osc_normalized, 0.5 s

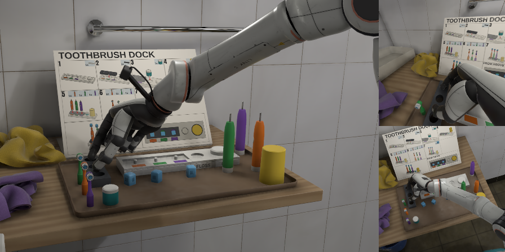R 719 246 843, 16 56 -82, 96 -27 1, 31, tips 22 29 176, 22 103 177, 9 61 100, -14 57 90, -30 56 80. Camera -197 671 1190, 77 -58 -26, -60 -80 3

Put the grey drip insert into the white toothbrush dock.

[-0.031, -0.081, 0.141, 0.007, 0.005, -0.224, 0.61, -0.002, 0.022, 0.010, -0.004, -0.025, 0.010, 0.000, 0.003, 0.050, 0.001, 0.000, 0.037, -0.005, -0.009, 0.041]
